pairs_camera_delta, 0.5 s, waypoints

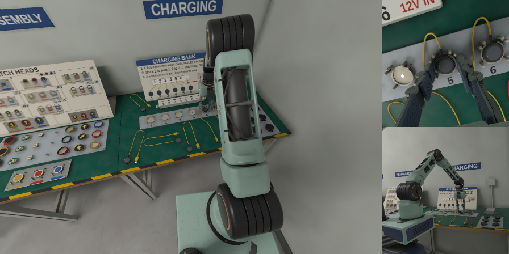R 91 -120 865, 0 60 80, 97 -19 14, 42. Base. Camera 649, 0 -61 -79

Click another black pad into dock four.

position x=-6 y=-9 z=-42 rotation rx=-0.1 ry=+0.1 rz=-0.1 grip=+4
